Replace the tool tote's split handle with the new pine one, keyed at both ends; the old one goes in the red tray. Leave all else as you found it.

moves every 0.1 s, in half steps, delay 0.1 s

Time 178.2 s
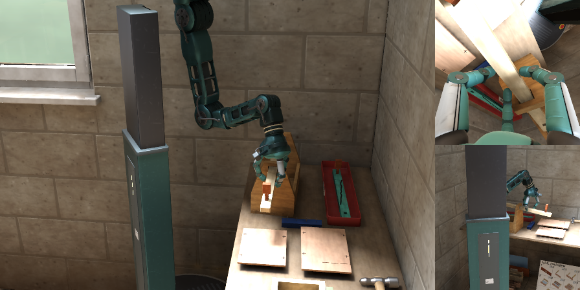C523 R542687628500599511471490595051t500465652i529517652m471517652e490651680

Rt500501500
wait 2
R500488500
R499472503499500498500t500499500
R502458515495500496500
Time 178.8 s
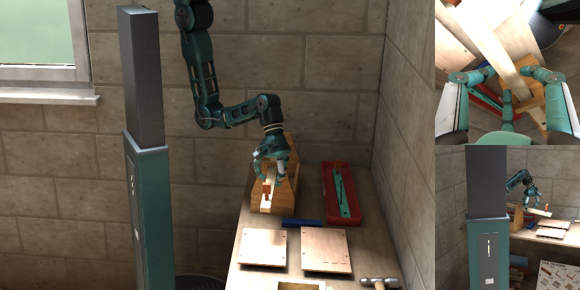C523 R542686628501599511471490595053t500465653i530517652m470518653e490651680

R505450535490500492500
R508448556484500486500
R511452573481500481500
R516470591488500484500
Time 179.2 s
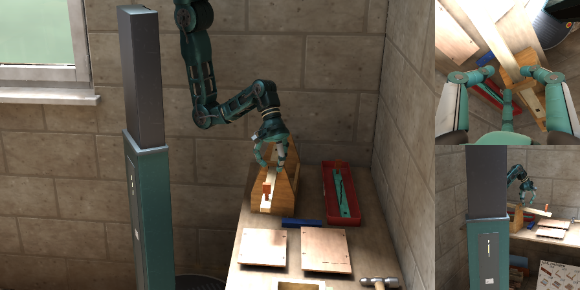C523 R544676636508600502470501596054t500464653i530517652m470518653e488651683

R522486601500498493500
R521500593509498504500
R519506573516498511500
R516508549516498514500
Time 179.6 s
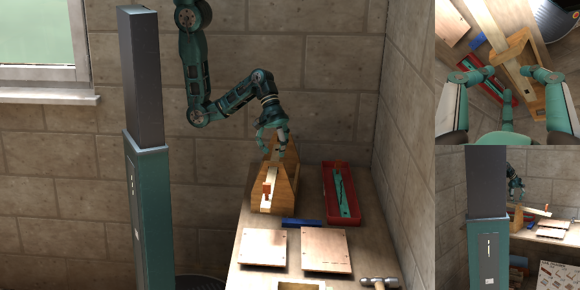C523 R547673653513599501470503595054t500464653i530517652m470518653e482652689

R510506529512498512500
R505504516507500508500
R500502507505500504500
R499500503
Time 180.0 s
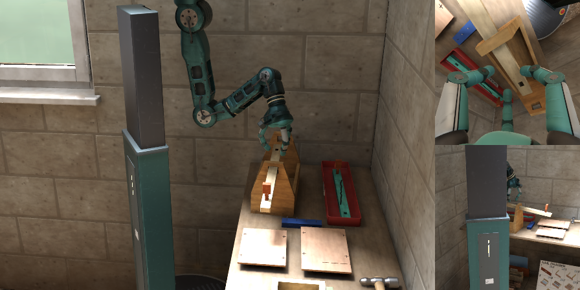C523 R549674661504600509469493595054t500464653i530517652m470518653e487652688

hold
hold
hold
R502508499
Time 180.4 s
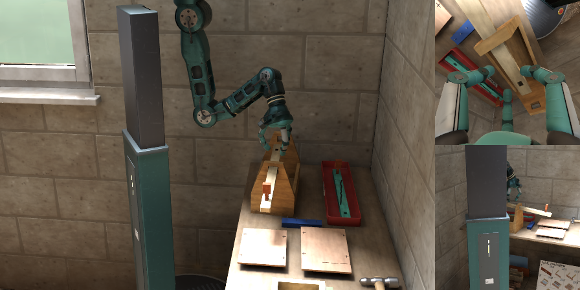C523 R549674661504599510469492595054t500464653i530517652m470518653e488652688

R502518499502498499500
R499530498503496501500
R499534498
R499534498
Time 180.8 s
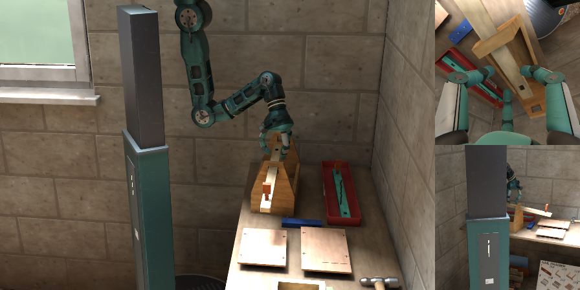C523 R549679661504599511467491594054t500464653i530517652m470518653e486652688

R500528500
R500520500
R500512500
hold
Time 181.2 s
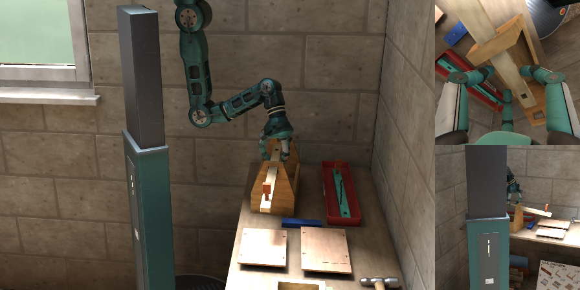C523 R549684661504599511467491594054t500464653i530517652m470518653e484652689

R500502500
Rt500503500i498499501m503498500
Rt500509500i493496501m505497500
Rt500505500i492495500
Rt500506500i495497500m505497500
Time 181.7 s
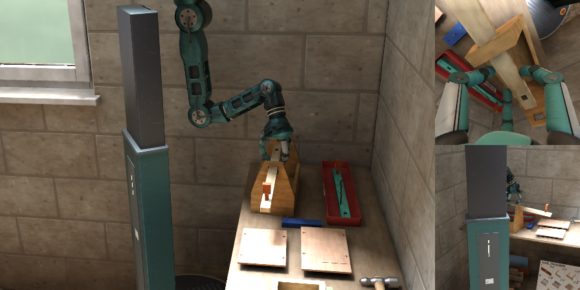C523 R549684661504599511467491594048t500468653i528516653m472516653e483652689

Rt500504500i500500499m505497500
Rt500505498i493496497m506497497
Rt500507497i487493495m509495496
Ri486492495m508496496
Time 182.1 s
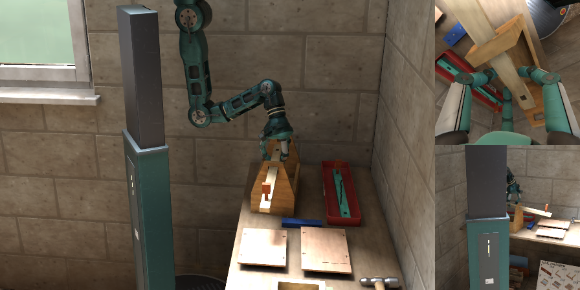C523 R549684661504599511467491594040t500473653i526515653m476514653e483652689

Rt500506498i485492494m507496497
Ri486492495m507497498
Rm507497498
Rm507497498
Rm507498498
Rm507498498
R500502504494500501500m507498498
R501508509485502502500m507499497
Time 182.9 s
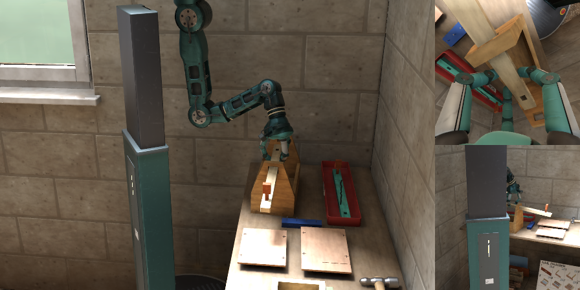C523 R549684661503599511468491594036t500475651i526515653m478513652e483652689

R504510526483502503500m507499498
R509508546488502503500m507499498
R514504566494502501500m507500498
R517502578t500504499m507500498
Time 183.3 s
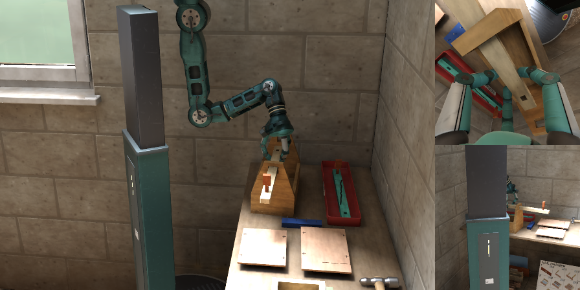C523 R550686667502600500469500595036t500476651i526515653m478512652e482652690

R517502578500500500500i486491494m507500498
R514500569m507500498
R510500550i486491494m507501498
R508500533m507501498
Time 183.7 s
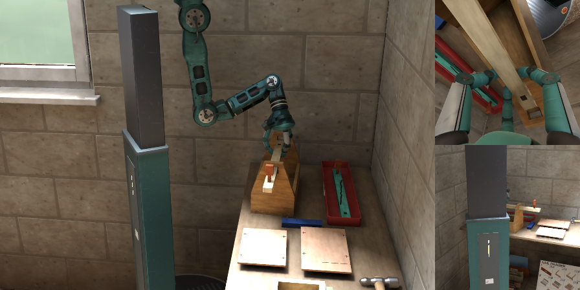C523 R553686682501600499469501595036t500475652i526515653m478512652e485652691

R504500519i486491494m507501498
R502500508i485491494m507501498
Rt501504498i486491494m507501498
Rt501504498m507502498
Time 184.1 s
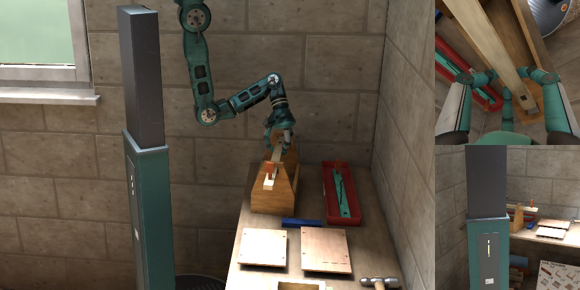C523 R554686686501600500469501595036t500475652i526515653m478513652e487652692

Rm507502498
Ri486491494m507501498
Ri486491494m507501498
R501498506i486491494m507501498
R501496513498502501500i486491494m507501498
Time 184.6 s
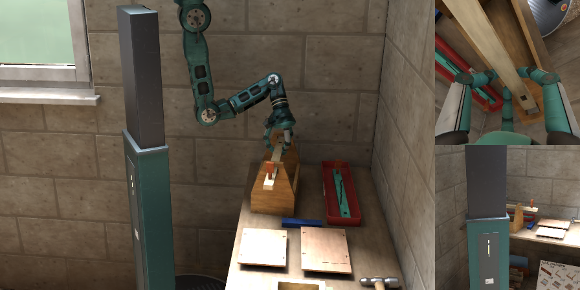C523 R554686686501600500469500595036t500476651i526515653m478513651e487652692

R504496521i486491494m507502498
R507498526501500502500t500505498i487492495m507496497
R506498525t500507498i486492495m509495497
R504500519t500507497i485491494m510494496
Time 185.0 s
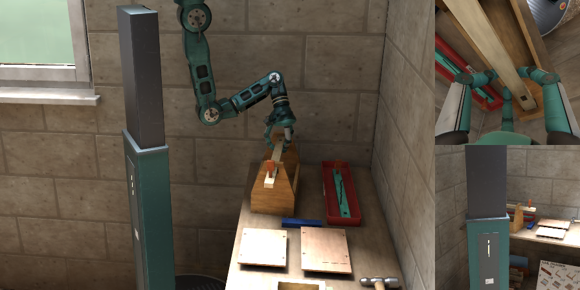C523 R555686690501600500469500595036t500475651i526515653m478512651e489651693

R503498512t500505498i487493495m507496497
Rt500497500i495497498m499501500
R499498503t500491501i502501499m492504501
Rt500490501i504502499m491505501
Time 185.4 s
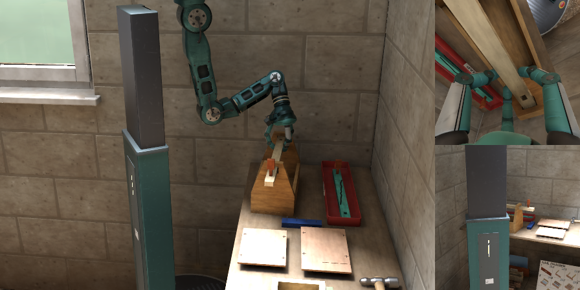C523 R556686692500600500469500595037t500475651i526515653m479512651e490651694

Rt500491501m491505501
Rt500496501
Rm498501500
hold
Rt500501500m501499500
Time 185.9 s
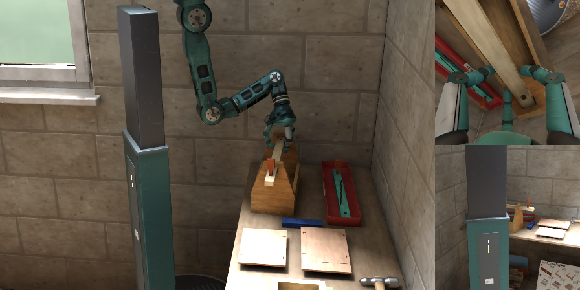C523 R556686692500600500469500595053t500465653i530517652m470518652e490651694

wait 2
R500488500
R499476498
R496468486499500498500
R491468470499500494500t500503500i498499500m502499500
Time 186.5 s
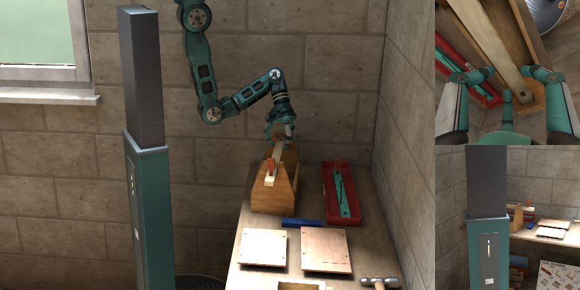C523 R555683692501600500469500595052t500466653i530517652m470517652e491651694

R485472460499500482500t500506500i493496500m507496500
R483476457496500470500i491495500m509495500
R479478450493502465500t500506500i496498500m504498500
R476476442491502466500t500505500i496498500m504498500
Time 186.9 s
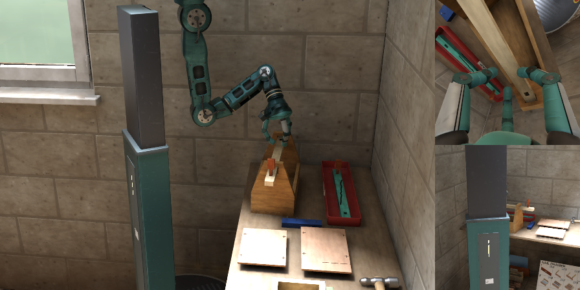C523 R553677684516599498470507595039t500471653i524514652m477513652e483652692

R474472429486502469500t500503499i497498499m503498499
R472470419482502474500t500506498i492495497m509495497
R471470410481504484500t500501500i499500500m501500500
R472472404482504494500t500504499i497498499m504498499
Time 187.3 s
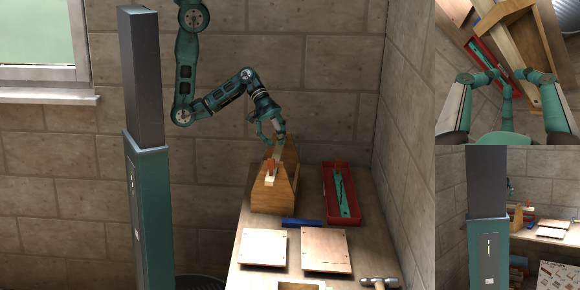C523 R548671668536593488474522594026t500477651i518511651m482510651e466651690

R473476402487504506500t500498501i503502502m497502502
R475480401493504511500
R476482400501504513500t500498501
R478482401507502512500
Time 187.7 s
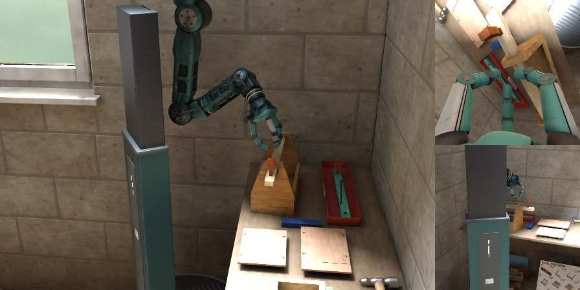C523 R543666647532593481475527593030t500476652i520512652m481511652e466651694

R480486414512500509500
R483490433513500506500
R488494458512500504500
R493496476508500502500
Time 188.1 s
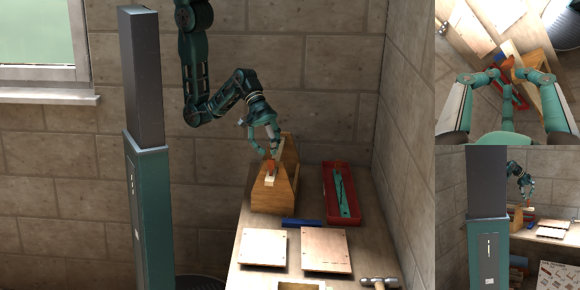C523 R539663631526596490474517595031t500476652i521512652m480512653e479652690

R495498489504500500500
R499498494503500501500
hold
hold
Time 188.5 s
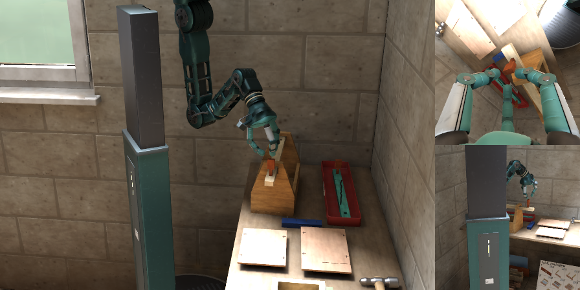C523 R538663629526596493474514596031t500476652i521512652m480512653e483652686

hold
R499512498500496500500
R499524498501492497500
R499532498
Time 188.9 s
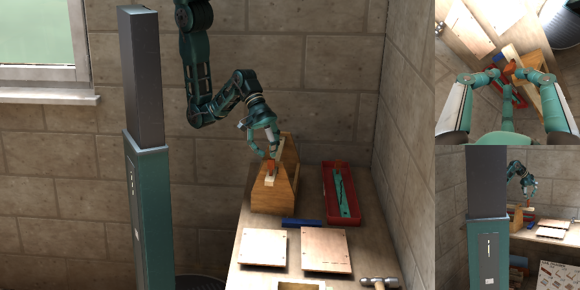C523 R538665629526596494472513595031t500476652i521512652m480512653e482652686

R500532500500496500500
R500526500
R500518500
hold
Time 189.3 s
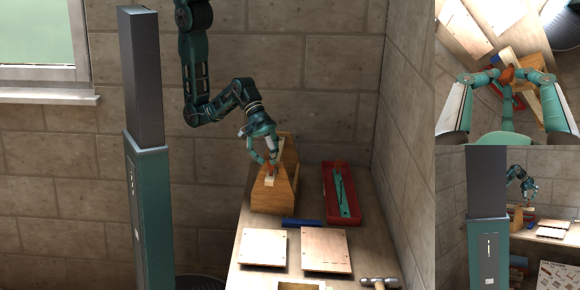C523 R538671629526596495469513594031t500476652i521512652m480512653e479652689

hold
hold
Rt500505500i496498500m505497500
hold
Rt500505500i496497500m505497500
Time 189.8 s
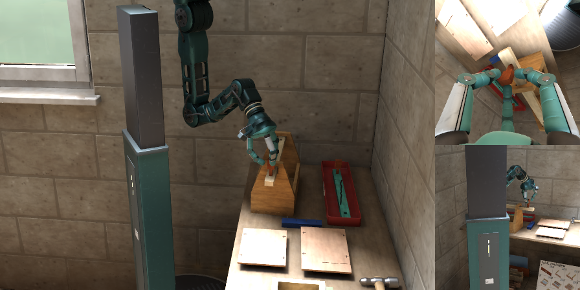C523 R538671629526596495470513594027t500479653i519511653m482511653e479652689

Rt500505500i496497500m505497500
Rt500505500i496497500m505497500
Rt500505500i495497500m501499499
Rt500501500i495497500m500500499
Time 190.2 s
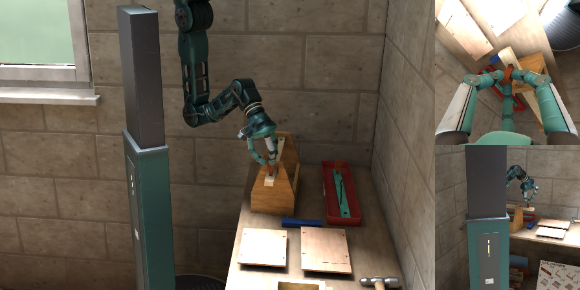C523 R538671629526596495470513594017t500484653i515509653m486508653e479652689

Ri498499500
Rt500506497i494497496m509495496
Rt500511495i490494494m515491493
Rt500512494i488493492m517490491
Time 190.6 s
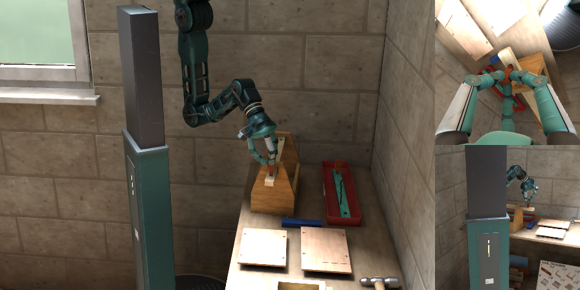C523 R538671629526596495470513594012t500485652i511507652m487508652e479652689

Rt500512494
hold
Rm516490491
Rt500512494i489494493m516490491
Ri488494493m516490491
Rm516490490
R501500506t500513493i488493493m517489490
R503500517m517489490
R505500527499500498500m517489490
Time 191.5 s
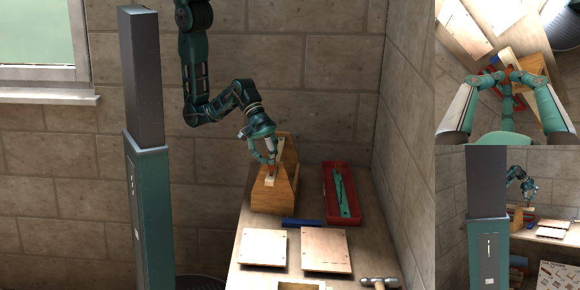C523 R538671629526596495470513594010t500486652i510506651m488507652e479652690

R507500538m517489490
R507500542m517488489
R505500544m517488489
R506500541500500500500m517488489
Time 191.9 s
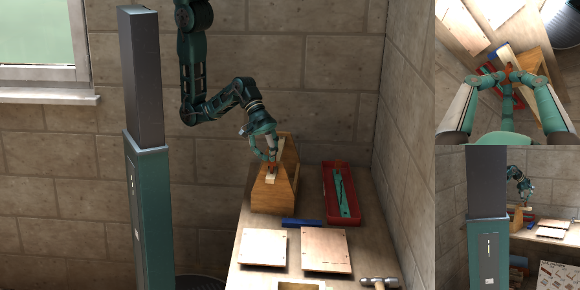C523 R539671636527596494470514594010t500487652i510506651m488507653e475652693

R507500538m517488489
R505498527m517488489
R502490511500500500500m517488489
R500484500i488494493m517487489
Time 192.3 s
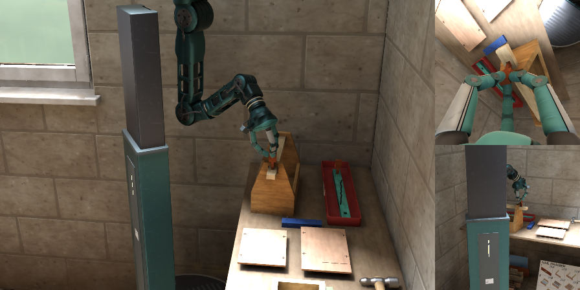C523 R540671643527596494470514594010t500487652i510506651m488507653e472652694

R500482496i488494493m517487489
R500484496t499513494i488494493m517487489
R500488496t499513494m517487489
Rt499513494m517487489
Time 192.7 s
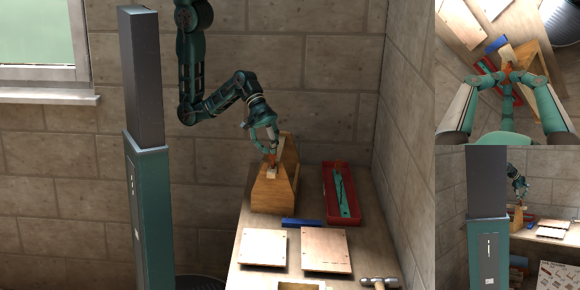C523 R540668643527596494470515594010t500487652i510506651m488507653e474652693

R500498500t499513493i488494493m517487488
Rt499513493i488494493m517487488
Rt499513493i488494493m517487488
Rt499513494i488494494m516487489
R500502500t499519489i481490488m524483482
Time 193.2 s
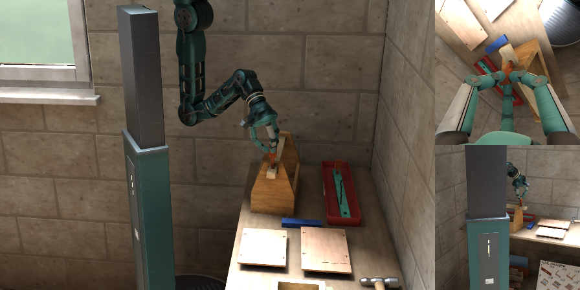C523 R540667643527596494470515594010t500487652i510506651m488507653e475652693

R499508498t499522487i477488484m528480478
R499514498500498500500t499523486i477488483m528480477
R500516500502498499500t499522486m528480477
R500518500t499522486i478488484m528480477
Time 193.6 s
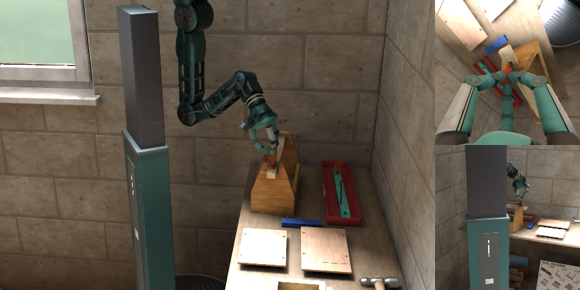C523 R540669642527596494469514594009t500487652i509505651m488507652e474652693

R500520500t499522486i478488484m528480477
R500520500502500499500t499522487m528480477
R500520500t499522487i478488485m528480477
R499526498503498501500t499522487i479489485m528480477
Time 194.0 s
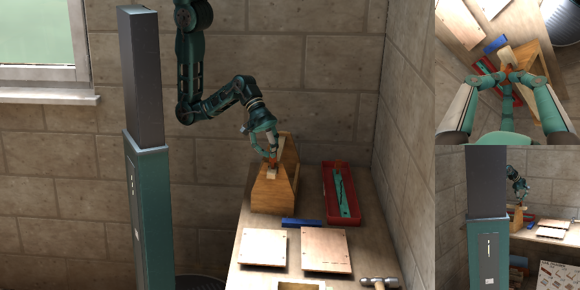C523 R540672643528596495469514594008t500487651i509505650m488507652e472652695

R500530500t499522487i479489485m527480477
R500530500t499522487i479489486m527480478
R502530499503500501500t499522487i479489486m527480477
R500528500t499522487i479489486m527480477
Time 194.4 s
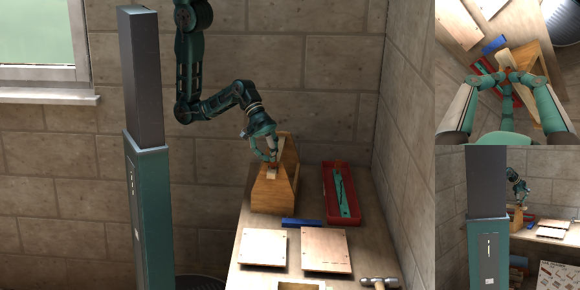C523 R540676642529596496468513594008t500487651i509505650m488507652e471652696

R500526500t499522487i480489486m527479477
R500522500t499522487i480489486m527479477
R500518500502498503500t499522487i480490487m527479478
R501518502t499522487i480490487m527479477
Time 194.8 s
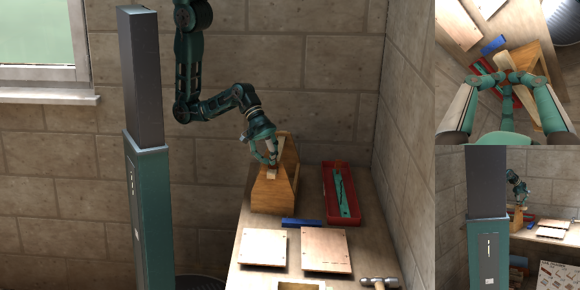C523 R540678642529596497468513594008t500487651i509505650m488507652e470652697

Rt499522487i481490488m527479477
Ri477487483m528484479
hold
hold
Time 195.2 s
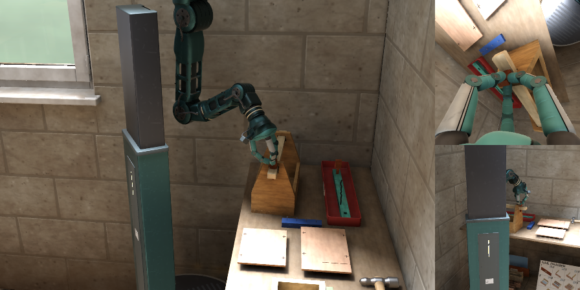C523 R540678643529596497467512594006t500487651i507504649m488507652e470652697

Ri480489485
hold
R498510497
R498504497
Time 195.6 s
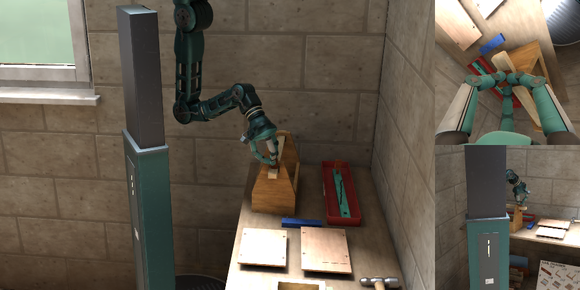C523 R541678643529596498467512594006t500487651i506504649m488507652e470652697

R498500497
R499494498m529482478
R500490500
R500488500
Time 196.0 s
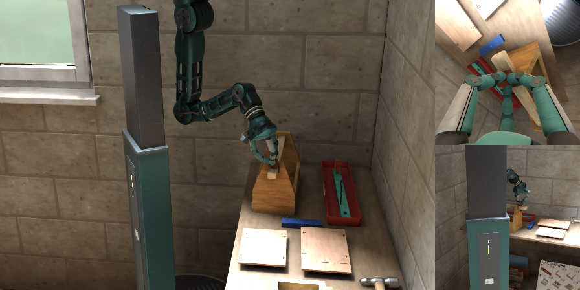C523 R540678642528596498467511594006t500487651i506504649m488507652e470652696

R500488500
hold
Ri481489486m529482478
R500494500m529482477
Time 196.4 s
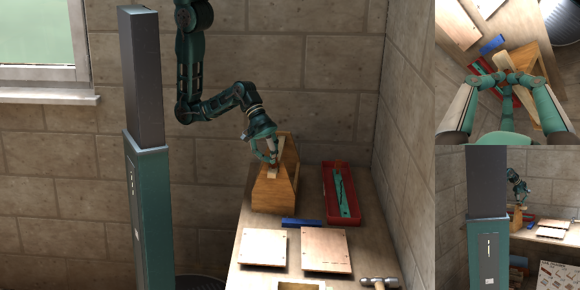C523 R540677642527596498467511594006t500487652i506504649m488507652e471652696

Rm529482477
Rm529482477
R498498501m529481477
R498506501m529481477
R498514501m529481477
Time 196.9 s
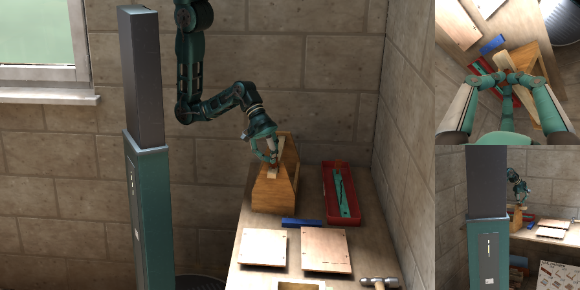C523 R541677642528596498467511594006t500487652i506504649m488507652e471652696

R498522501m529481477
R498524501i482490486m528481477
R501518502m528481477
R502506503t499522487i482490487m528481478
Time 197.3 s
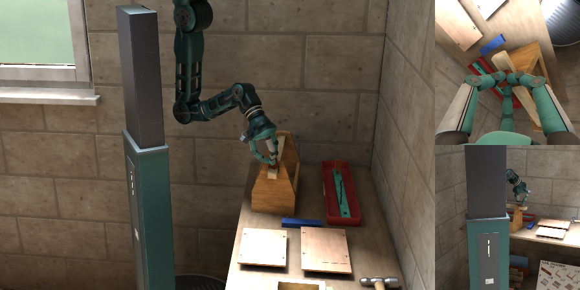C523 R540678642529596497467512594006t500487651i506503649m488507652e470652697

R502498508t499522487m528481478
R503496517t499522487m528481477
R504496526t499522486m528481477
R505498532t499522486m528480477
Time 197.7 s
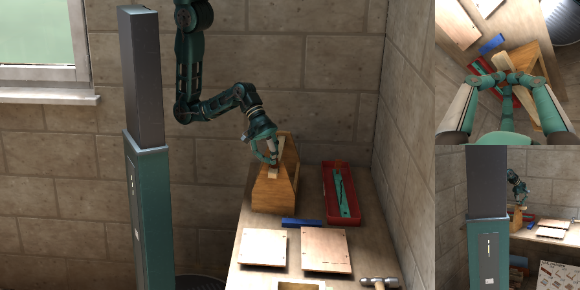C523 R541678644528596498467512594006t500487652i506504649m488507652e470652696

R507498535t499522487m528480477
R508498537t499522487m528480477
R507498535t499522487m528480477
R505498527t499522486m528480477
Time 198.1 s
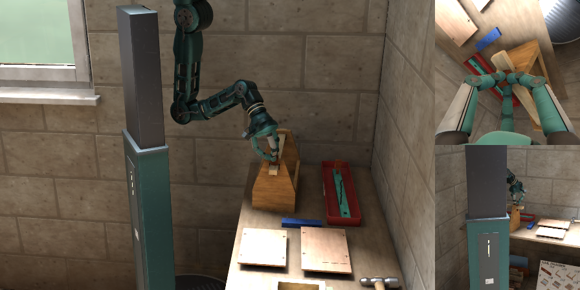C523 R542678650528596497468512594006t500487652i506504649m488507652e467651696

R503498512t499522486m528480477
R499498503502500499500t499515492i488493492m519486487
Rt500504498i497498498m505496497
Rt500499500i501500500m499500500
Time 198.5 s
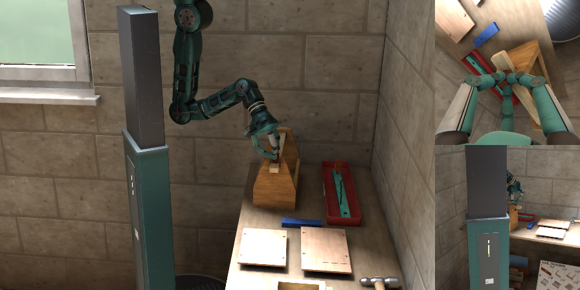C523 R543678653528596498468512594006t500487651i506504649m488507652e466651696

R500498500t500499500i501501500
Rt500499500i502501500m499501500
Rt500498499m499501499
Rt500493500i507504501m494503499
Rt500492500i509505502
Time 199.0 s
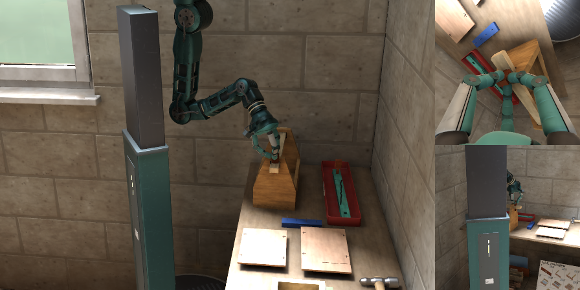C523 R543677653528596498468511594012t500484652i508505649m485508653e466651696

Rt500495500i509505502
Rt500498500i506504502
hold
Ri502501501
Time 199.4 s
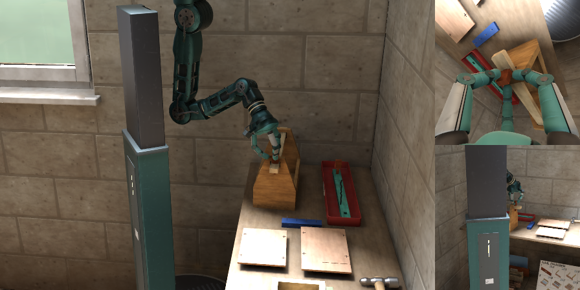C523 R543677653528596498468511594027t500477652i518510651m480511652e466651696

hold
hold
R500486500
R502474503
R515466517497498499500
